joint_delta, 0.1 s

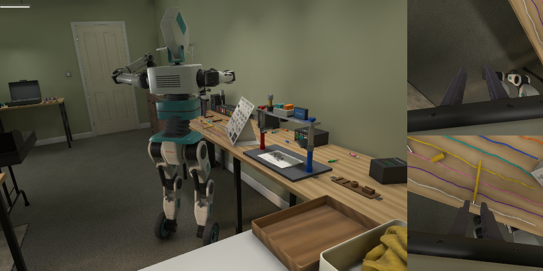R joints 86 7 -98 76 -92 80 -78, 481 12 107, 0 0 -100, -53 -85 -1, 24. L joints 103 77 -75 109 -78 114 -128, 371 400 337, 0 0 -100, 29 -96 0, 39. Torso joints 384. Base. Camera -1469 -812 576, 88 38 -29, 37 -93 -7

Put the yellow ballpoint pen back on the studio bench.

done
